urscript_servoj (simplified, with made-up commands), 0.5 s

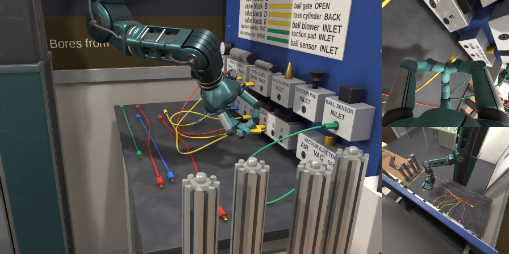R joints 49 -4 92 37 -93 17, 394 -183 90, 61 -19 -77, 11 -94 32, 1, tips 0 -10 137, 5 3 134, -9 5 137. Torso joints 841. Base. Camera 55 -895 375, 25 91 -34, 97 -26 1
servoj([0.8528, -0.0655, 1.6040, 0.6492, -1.6287, 0.2884])
rq_move(254)
set_thumb([0.000, -0.010, 0.137])
set_index([0.005, 0.003, 0.134])
set_middle([-0.009, 0.005, 0.137])
set_torso([0.841])
set_base([0.000, 0.000, 0.0000])

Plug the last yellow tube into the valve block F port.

servoj([0.7618, 0.0735, 1.2578, 0.6332, -1.5782, -0.0454])
rq_move(236)
set_thumb([0.000, 0.009, 0.121])
set_index([-0.014, -0.008, 0.115])
set_middle([0.013, -0.008, 0.114])
set_base([0.000, 0.000, 0.0002])
